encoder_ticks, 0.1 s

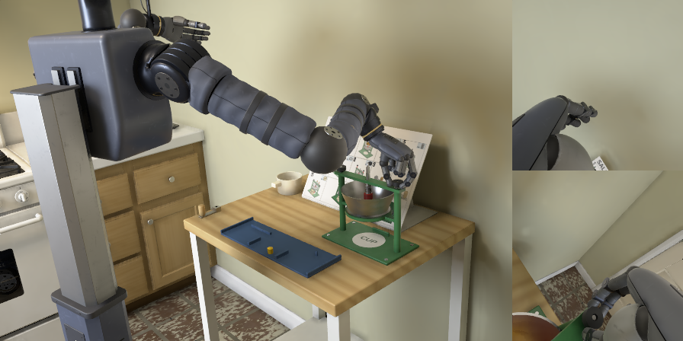R joints 24 56 -26 95 23 -100 95, 493 -514 209, 0 0 -100, 15 -99 0, 19, tips 15 29 125, 24 65 126, 6 62 126, -10 42 56, -22 42 51. L joints 56 38 -27 139 32 -91 133, 516 115 610, 59 -79 -19, -77 -62 16, 96, tips 15 12 123, 21 -106 124, 4 -106 125, -13 -107 122, -28 -104 102. Torso joints 917. Base. Camera -670 -989 693, 74 59 -33, 60 -80 -8
2319,2688,1756,3130,2308,915,3126,19,15,29,125,24,65,126,6,62,126,-10,42,56,-22,42,51,2689,2475,1737,3625,2413,1017,3566,96,15,12,123,21,-106,124,4,-106,125,-13,-107,122,-28,-104,102,917,0,0,2048

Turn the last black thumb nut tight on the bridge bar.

2232,2787,1776,3190,2378,1124,2959,23,14,26,125,25,67,126,6,64,126,-11,42,56,-22,41,52,2689,2474,1736,3624,2413,1017,3566,96,15,12,123,21,-106,124,4,-106,125,-13,-107,122,-28,-104,102,917,0,0,2048
